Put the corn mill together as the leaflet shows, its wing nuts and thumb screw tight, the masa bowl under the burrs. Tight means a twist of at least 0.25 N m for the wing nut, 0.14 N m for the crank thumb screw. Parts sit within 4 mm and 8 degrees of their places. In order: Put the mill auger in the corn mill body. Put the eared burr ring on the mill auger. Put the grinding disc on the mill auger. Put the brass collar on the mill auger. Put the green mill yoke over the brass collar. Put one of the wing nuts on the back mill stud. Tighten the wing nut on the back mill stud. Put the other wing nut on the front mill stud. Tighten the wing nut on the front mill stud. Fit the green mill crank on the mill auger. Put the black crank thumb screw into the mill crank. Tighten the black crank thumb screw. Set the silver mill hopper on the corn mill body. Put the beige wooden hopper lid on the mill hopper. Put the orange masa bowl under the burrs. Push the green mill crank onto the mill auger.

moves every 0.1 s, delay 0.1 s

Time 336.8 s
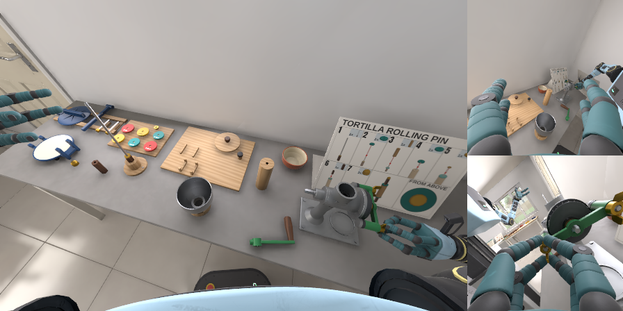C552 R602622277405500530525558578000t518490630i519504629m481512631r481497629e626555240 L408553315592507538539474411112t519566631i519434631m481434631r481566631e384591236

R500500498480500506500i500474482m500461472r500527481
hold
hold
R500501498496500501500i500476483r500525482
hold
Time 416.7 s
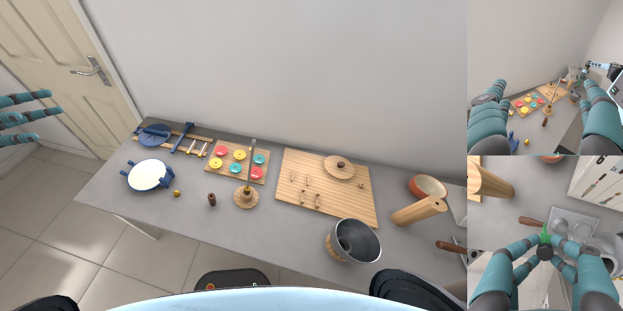C552 R681614267503600500600497505015t519485631i519516631m481516631r481484631e623547217 L408553315592507538539474411112t519566631i519434631m481434631r481566631e384591237

R499500499498460500500
R500500499
hold
hold
hold
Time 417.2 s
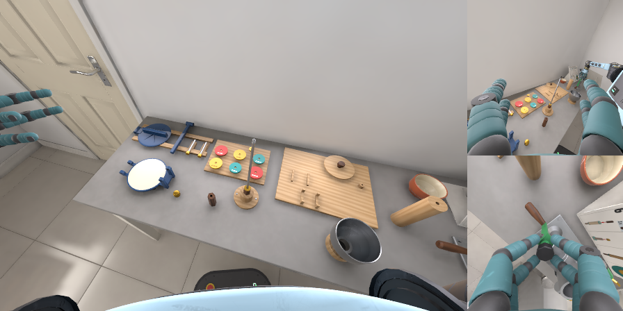C552 R681614267504600499582497557015t519485631i519516631m481516631r481484631e623547217 L408553315592507538539474411112t519566631i519434631m481434631r481566631e384591237

R499499499500502500500t500505500i500495500m500495500r500505500
R499499499501505500500
R499499499501514500500t500505500i500495500m500495500r500505500e501503500
R500499499501526500500t500505500i500495500m500495500r500505500
R500499499501542500500t500505500i500495500m500495500r500505500
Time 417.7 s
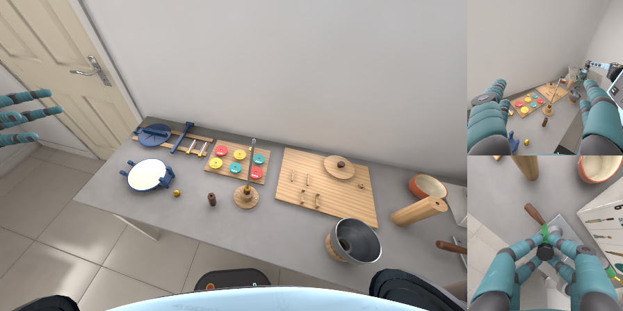C552 R681614267503600500587497550005t519490631i519511631m481511631r481489631e623547217 L408553315592507538539474411112t519566631i519434631m481434631r481566631e384591237

R500500500502557500500t500505500i500495500m500495500r500505500
R499500500503567500500t500502500i500499500m500497500r500501500e500499500
R499500499503571499500t499511495i500485493m500485493r500514493
R499500499503573499500t499520488i500472483m500471482r500528483e500502498
R500500499502573499500t499526483i500464473m500464473r500535474
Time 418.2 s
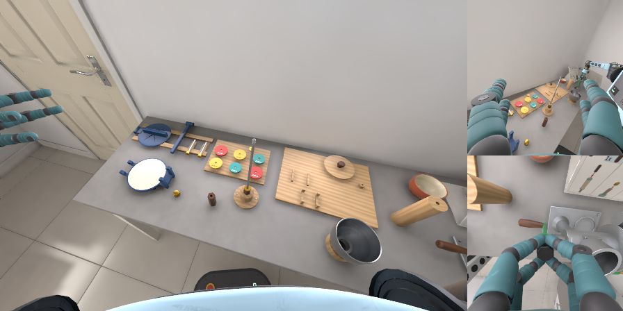C552 R681614267503600500596497473000t519495631i519506631m481506631r481494630e623547218 L408552315592507538539474411112t519566631i519434631m481434631r481566631e384591237

R500499499502574500500
R500499499502574500500
R500499499503574499500e500500499
R500499499503574499500
R500499499503573499500
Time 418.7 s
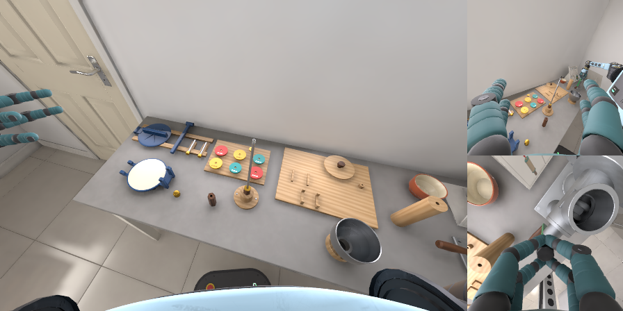C552 R681614267503600499529499404000t519496630i519505631m481505631r481496630e623546218 L408553315592507538539474411112t519566631i519434631m481434631r481566631e384591237

R499499499502573500500
R499499499502573500500
R499499500502574500500e500500501
R500499500502574499500
R500499500503574499500
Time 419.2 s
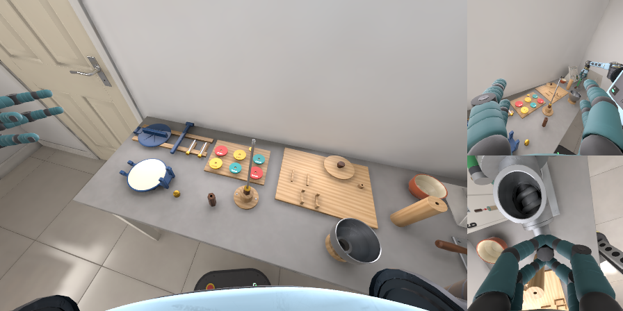C552 R681614267503600499435501424000t519496630i519505631m481505631r481496630e623546218 L408553315592507538539474411112t519566631i519434631m481434631r481566631e384591237

R500499499502573499500
R499499499503573499500e500498499
R499499499502574500500
R499499499503574500500
R499499499503574500500
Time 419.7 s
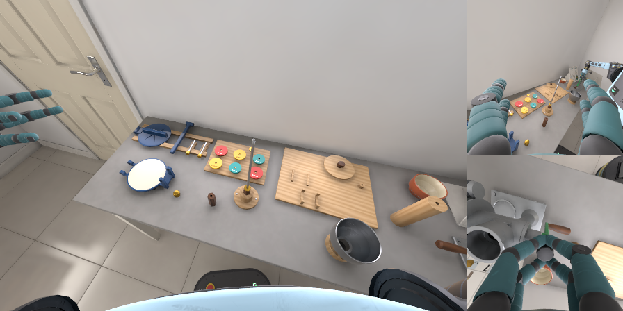C552 R681614267503600499401503514000t519496630i519505631m481505631r481496630e623545218 L408553315592507538539474411112t519566631i519434631m481434631r481566631e384591237

R499499499503573499500e501497501
R499499500502573500500
R500499500502574500500e499499501
R500499500503574500500
R500499499503574499500
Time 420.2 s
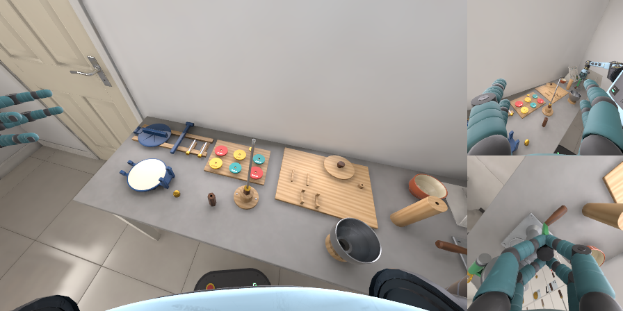C552 R681614267503600499459502591000t519496630i519505630m481505631r481496630e623544219 L408553315592507538539474411112t519566631i519434631m481434631r481566631e384591237

R500499499503573499500e500500499
R500499499502570499500
R500499499502551500500
R500499499501530500500
hold
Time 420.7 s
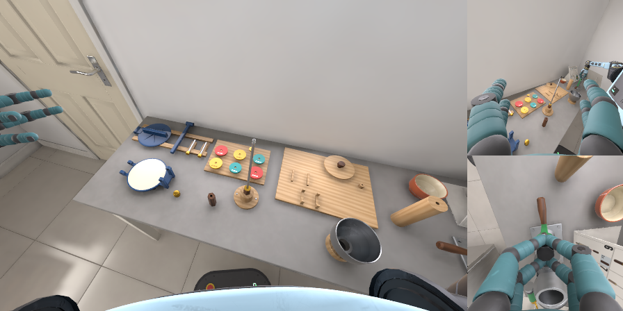C552 R681614267503600499545499589000t519496630i519505630m481505631r481496630e623543219 L408553315592507538539474411112t519566631i519434631m481434631r481566631e384591237

hold
hold
hold
R500499499500491500500t500520487i500470478m500470478r500529479
R500499499500482500500t500505495i500487491m500487491r500511492
R500499499499472500500t500486500i500511499m500511499r500488500
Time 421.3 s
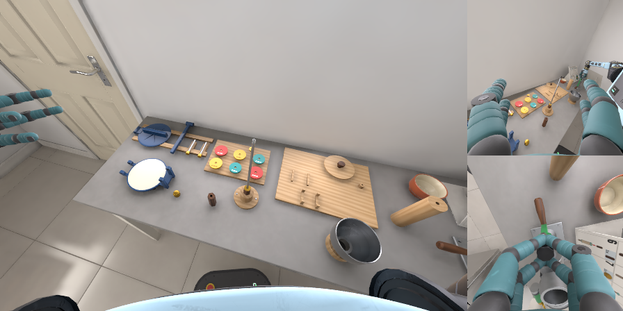C552 R681614267503600499549499587000t519496630i519505631m481505631r481496630e623543219 L408553315592507538539474411112t519566631i519434631m481434631r481566631e384591237

R499499499499465500500t499480501i500519501m500520501r500480501
R499499499498454500500t499482502i500520502
R499499499498444500500i500515501r500487501e500502499
R499499499498437500500i500506500
R499499500498433500500m500502500r500498500
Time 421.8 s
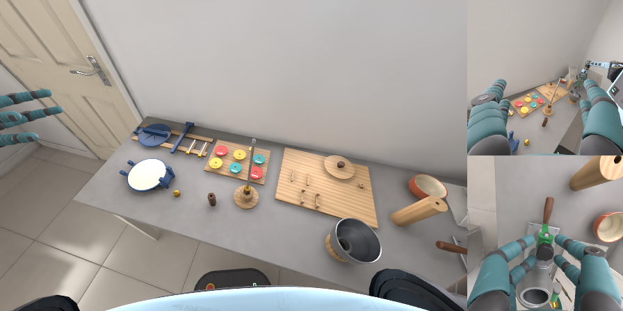C552 R681614267503600499501501600031t518476631i519524631m481523631r481477631e623543219 L408553315592507538539474411112t519566631i519434631m481434631r481566631e384591237

R500500499498432500500e501506499
R500500499498432500500
R500500499498432500500
R500500499497432500500
R499499499497432500500
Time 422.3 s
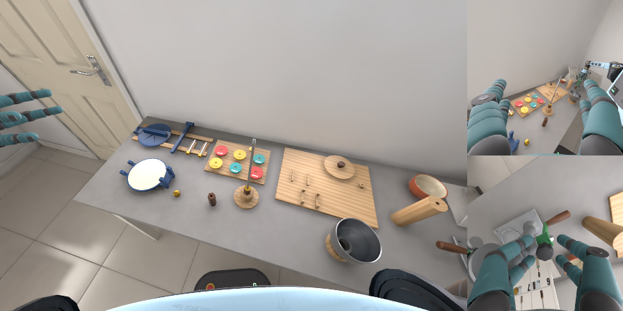C552 R681614267503600500421503561034t518475631i519525631m481525631r481476631e623544218 L408553315592507538539474411112t519566631i519434631m481434631r481566631e384591237

R499499499497432500500e500503499
R499499500498432501500
R499499500498432501500
R500500499498432500500
R500500499498432500500e500503499
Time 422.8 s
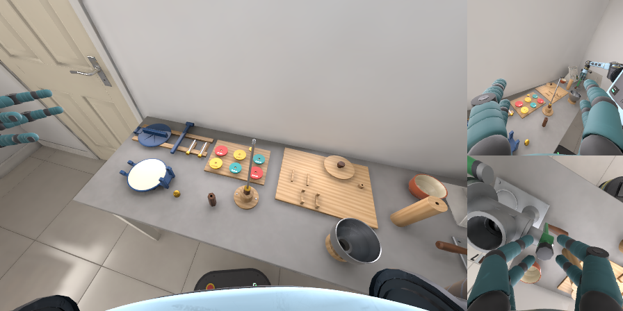C552 R681614267503600499404503473033t518476631i519525631m481525631r481475631e623545218 L408553315592507538539474411112t519566631i519434631m481434631r481566631e384591237

R499500499498432500500
R498499500498432500500
R496499499498432500500
R495499498498432500500e499502495
R495499497498432500500e498503493
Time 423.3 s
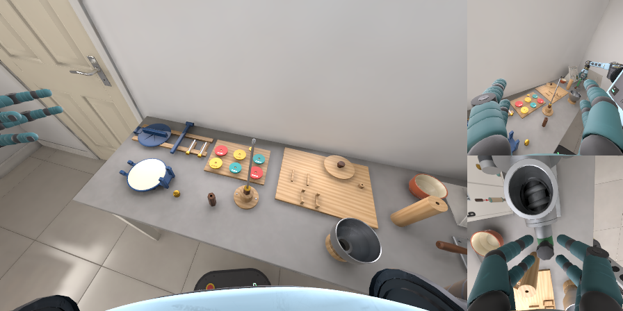C552 R681614268503600500464501407034t518475631i519525631m481525631r481475631e623545218 L408553315592507538539474411112t519566631i519434631m481434631r481566631e384591237

R495499495498432500500e499504493
R496500493498432501500e498502493
R498500492498432501500e498500494
R500500491498432501500e498500495
R502499491498432500500e499500496
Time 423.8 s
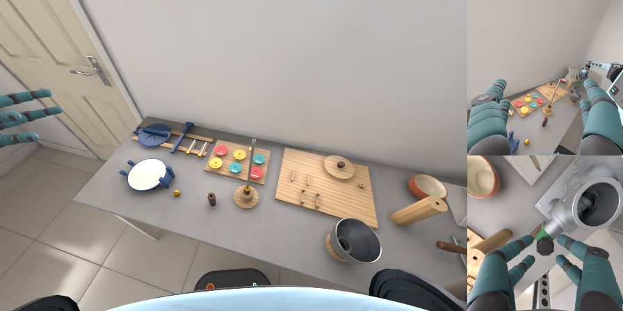C552 R679614266503600500553498415034t518475631i519525631m481525631r481475631e622546215 L408553315592507538539474411112t519566631i519434631m481434631r481566631e384591237

R504499491498432500500e499504496
R506499492498436500500
R505499494498453500500
R503499496499473500500
hold
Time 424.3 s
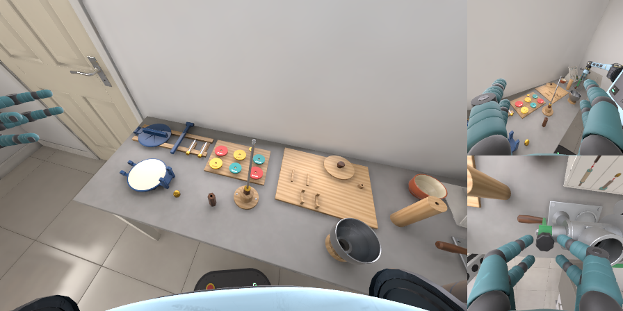C552 R681614263503600500599497487034t518475631i519525631m481525631r481475631e622548214 L408553315592507538539474411112t519566631i519434631m481434631r481566631e384591237

hold
hold
hold
Rt500505500i500496500m500495500r500504500
hold
Rt500505500i500496500m500495500r500504500
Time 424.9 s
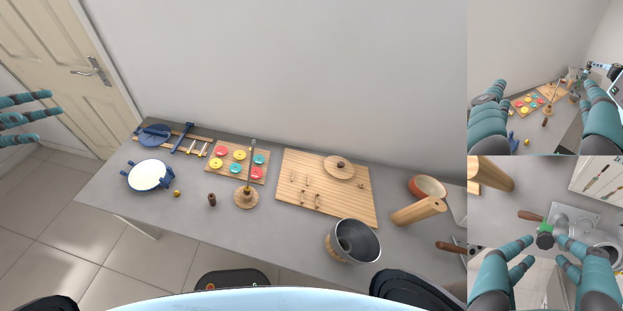C552 R681614263503600500600497496033t518476631i519525631m481524631r481476631e622547214 L408553315592507538539474411112t519566631i519434631m481434631r481566631e384591237

Rt500505500i500496500m500495500r500504500
Rt500501500i500496500m500495500r500504500
Ri500496500m500495500r500504500
Ri500501500m500495500r500504500
Rm500495500r500504500
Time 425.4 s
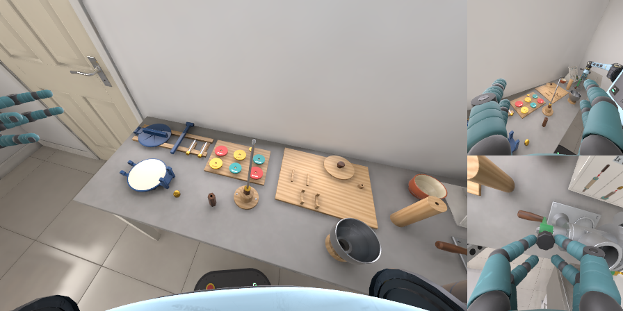C552 R681614263503600500600497496024t518480631i519520631m481517631r481482631e622547214 L408553315592507538539474411112t519566631i519434631m481434631r481566631e384591237

Rm500495500r500504500
Rm500495500r500504500
Rm500495500r500504500
Rm500495500r500504500
Rm500495500r500504500
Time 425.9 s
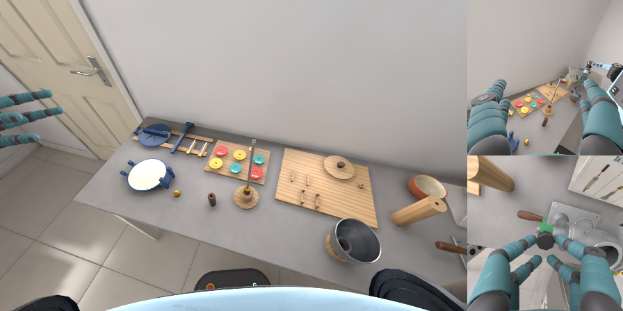C552 R681614263503600500600497496026t518480631i519522631m481510631r481488631e622547214 L408553315592507538539474411112t519566631i519434631m481434631r481566631e384591237

Rm500496500r500504500
Rr500504500
Rr500501500
Rt500513495i500482493m500482490r500516491
Rt500524488i500465482m500467476r500531478
Rt500531482i500457471m500460463r500540466
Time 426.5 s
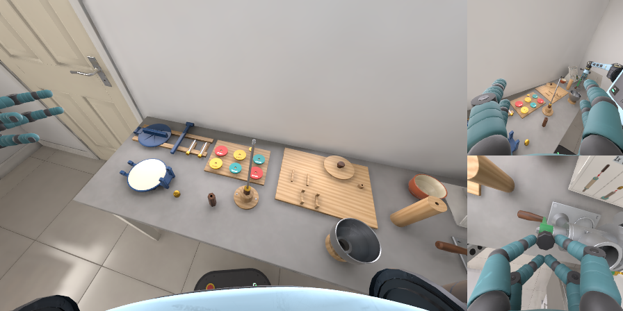C552 R681614263503600500600497496023t518481631i519520630m481504631r481492631e622547214 L408553315592507538539474411112t519566631i519434631m481434631r481566631e384591237

Rt500529483i500458472m500461464
R499499499500501500500t501528485r500538468
R499499499500504500500
R498499499500510500500
R497499499501517500500
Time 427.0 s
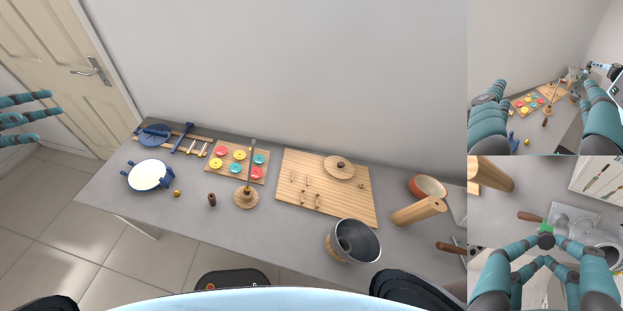C552 R681614263503600499600497495019t519484629i519519630m481503630r481494630e622547214 L408553315592507538539474411112t519566631i519434631m481434631r481566631e384591237

R495500500501527500500
R494500501502538500500
R493500502502548500500e499500497
R492500504502556500500e499499498
R492500506502561500500e500499500
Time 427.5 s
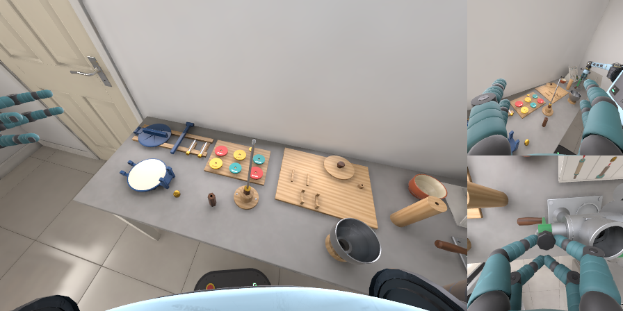C552 R679614263503600500591497458019t519484629i519519630m481503630r481494630e622546213 L408553315592507538539474411112t519566631i519434631m481434631r481566631e384591237

R493500507502563500500e500498501
R494500508502564500500e501499503
R496499509502564499500e501499504
R498499509502564499500e502499506
R499499510502564499500e502499507
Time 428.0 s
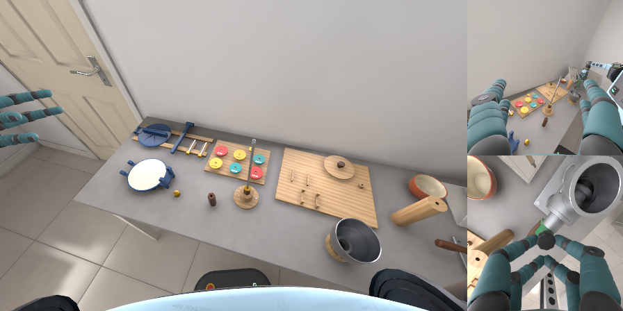C552 R677614266503600499529498404019t519484629i519519630m481503630r481494630e622546214 L408553315592507538539474411112t519566631i519434631m481434631r481566631e384591237

R501499509503563500500e502500507
R502499508503560500500
R503499507502556500500
R504499507502552499500t499527485i501458471
R504499505501546499500
